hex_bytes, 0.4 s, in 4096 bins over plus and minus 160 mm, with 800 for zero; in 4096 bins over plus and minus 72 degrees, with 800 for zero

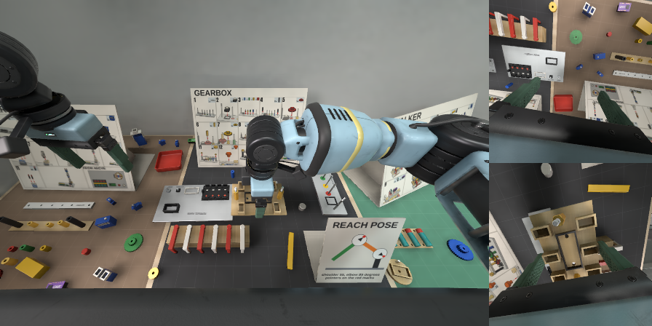R 38 411 233, 0 100 1, 1 1 -100, 99. L -327 284 243, 1 100 1, -100 1 10, 110. Base. Head 0 49. Camera 1310, 0 76 66, 100 0 0

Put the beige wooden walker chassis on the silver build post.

9505428DE7FD80080830E800800800800800800000800800800800800
